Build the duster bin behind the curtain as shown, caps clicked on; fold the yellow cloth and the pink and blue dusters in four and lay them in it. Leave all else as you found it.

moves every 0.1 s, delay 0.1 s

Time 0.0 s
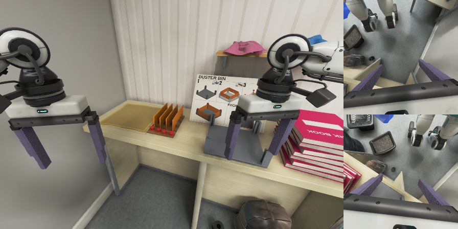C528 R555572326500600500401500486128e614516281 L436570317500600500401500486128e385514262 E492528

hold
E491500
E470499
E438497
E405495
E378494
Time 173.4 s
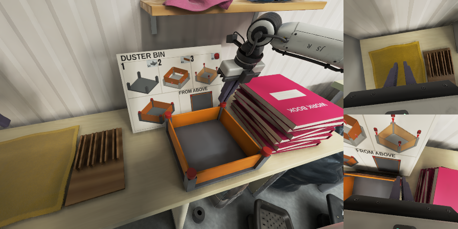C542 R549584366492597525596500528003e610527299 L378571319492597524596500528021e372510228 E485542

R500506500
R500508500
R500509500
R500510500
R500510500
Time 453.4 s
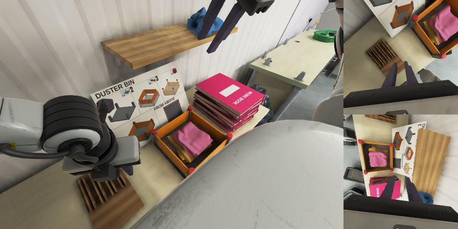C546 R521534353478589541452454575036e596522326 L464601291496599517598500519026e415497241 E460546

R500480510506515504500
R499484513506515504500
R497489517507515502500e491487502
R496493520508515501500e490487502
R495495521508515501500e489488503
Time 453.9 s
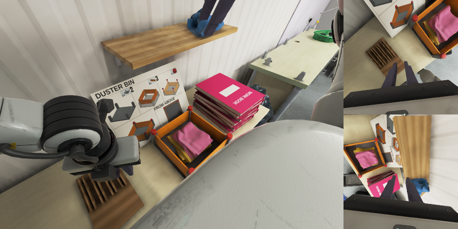C546 R521525360487582556478442579036e590516328 L464601291496599517598500519026e415497241 E460546

R495496522508515501500e487489504
R495495522508515501500e486489504
R496496521508515500500e485488504
R496495520508514500500e485487503
R496496518507512501500e486489502
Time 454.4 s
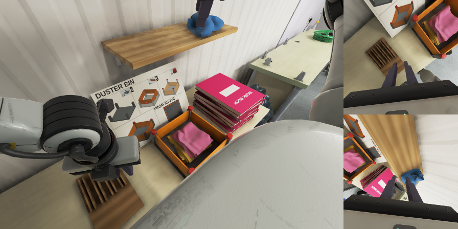C546 R518523372504573569501431573036e583509330 L464601291496599517598500519026e415497241 E460546

R496497515506510501500e488492502
R498498511504508500500e490492501
R499499507503506500500
R499499504
hold
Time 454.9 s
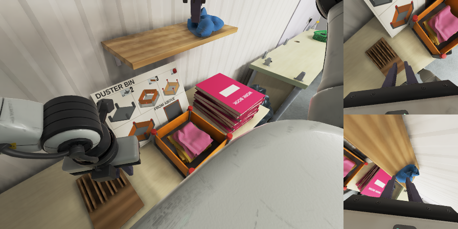C546 R517522378515566573513425565036e577504331 L464601291496599517598500519026e415497241 E460546

hold
hold
R500500501499499499532
R500500502497497498500e501496497
R501500503495496496500e502492495
R501500504494495495500e502491494
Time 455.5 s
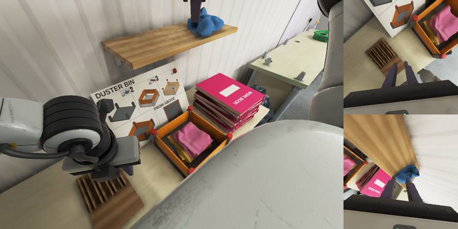C546 R517522379515568572510427568042e577504331 L464601291496599517598500519026e415497241 E460546

R501500505493493493500e501490494
R501500506492492492500e500490495
R502500506491491492500e498490495
R502501506491491492500e496493497
R502500506492492492500
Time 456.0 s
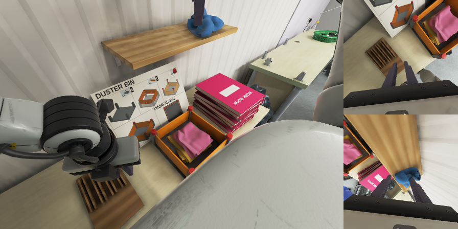C546 R518522382515576563490438578068e576498328 L464601291496599517598500519026e415496241 E460546

R502500506492492492500
R502500506491491491500
R502500506491491491500
R502500506492492492500
R502500506492492492500e490492499
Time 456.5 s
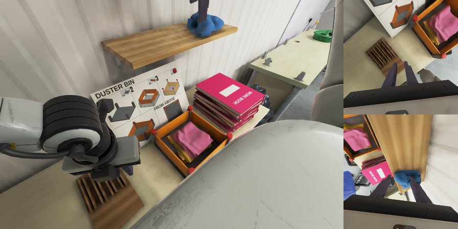C546 R519522385519583552468455583068e572496328 L464601291496599517598500519026e415497241 E460546

R503500506491491492500e489489497
R503499506492491492500e488491498
R503502508493492491500e487496501
R504506509493492490500e488499502
R506511511495491490500
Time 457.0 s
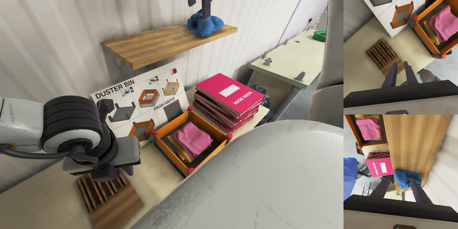C546 R520523389525587542449475582068e565492328 L464601291496599517598500519026e415497241 E460546

R508515513496491490500
R509517514497492490500
R508517513498493492500
R508518511499495495500
R509518509
